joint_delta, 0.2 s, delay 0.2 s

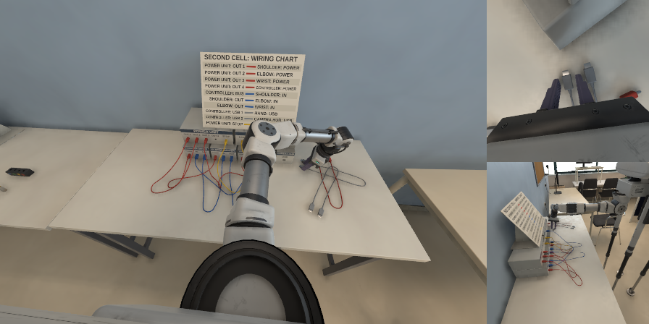R joints -4 92 108 74 -84 -89 -139, 788 -250 22, 13 32 -94, 93 -37 0, 30. Torso joints 645. Base. Head 5 49. Camera 248 7 634, 66 6 -75, 9 -100 0

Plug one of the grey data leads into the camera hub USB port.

R501496503499502505499500 E500500
